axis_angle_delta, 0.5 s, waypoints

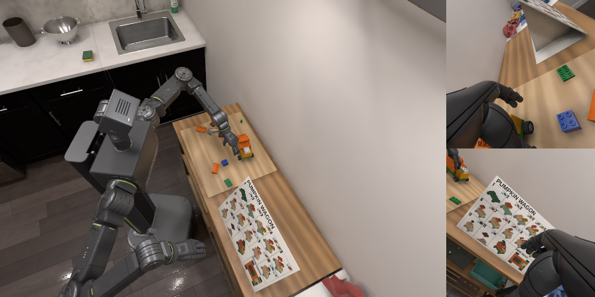R 360 -339 1152, 0 0 -100, 91 42 0, 81, tips 13 -10 103, 18 89 104, 3 90 105, -11 90 102, -24 88 86. L 469 250 939, 1 0 -100, -79 61 -1, 75, tips 13 4 104, 20 -83 106, 5 -83 105, -8 -34 55, -18 -33 50. Base. Camera 480 -497 2068, -4 55 -83, 99 10 2

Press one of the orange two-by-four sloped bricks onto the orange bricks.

right position: 0.0 0.0 0.0; thumb: 0.0 0.0 0.0
left position: -4.5 -4.7 -3.4; rotation: 0.00 0.01 -1.00 36.0; gripper: 7.5; thumb: 0.0 0.0 0.0; index: 0.0 0.0 0.0; middle: 0.0 0.0 0.0; ring: 0.0 0.0 0.0; little: 0.0 0.0 0.0
base: 0.0 0.0 0.0
